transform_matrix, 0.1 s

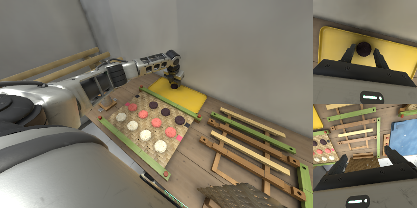R 383 -264 1097, 0 0 -100, 0 -100 0, 110. L 647 226 798, 37 -4 -93, -10 -100 0, 55. Base. Head 31 49. Camera 107 41 1222, 57 34 -75, 52 -85 0
right matrix: 1.000 -0.001 0.000 0.383 -0.001 -1.000 0.000 -0.264 0.000 0.000 -1.000 1.097; gripper: 0.110
left matrix: 0.926 -0.097 0.365 0.647 -0.090 -0.995 -0.036 0.226 0.367 0.000 -0.930 0.798; gripper: 0.055
base: 0.000 0.000 0.000
head: 0.546 0.847

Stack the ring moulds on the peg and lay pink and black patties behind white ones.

right matrix: 1.000 -0.001 0.001 0.383 -0.001 -1.000 0.000 -0.265 0.001 0.000 -1.000 1.097
left matrix: 0.925 -0.097 0.367 0.647 -0.090 -0.995 -0.037 0.226 0.369 0.001 -0.929 0.784; gripper: 0.053
head: 0.544 0.846
